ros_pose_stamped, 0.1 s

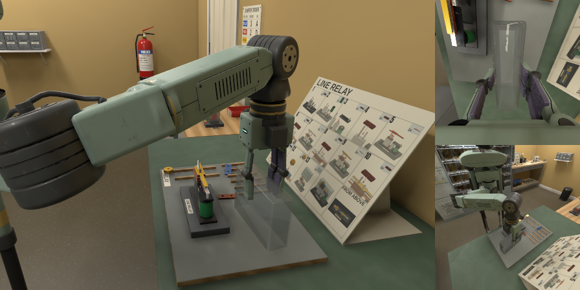R 757 34 967, 0 0 -100, 92 40 0, 43. Base. Camera 696 -510 1266, -5 93 -37, 100 5 1
pose: {position: {x: 0.7568, y: 0.0339, z: 0.9667}, orientation: {x: 0.549, y: 0.836, z: 0.002, w: 0.001}}
gripper: {position: 0.0433}
base: {forward: 0.0000, left: 0.0000, turn_left: 0.000}

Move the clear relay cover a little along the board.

pose: {position: {x: 0.7593, y: 0.0308, z: 0.9607}, orientation: {x: 0.549, y: 0.836, z: 0.002, w: 0.004}}
gripper: {position: 0.0357}
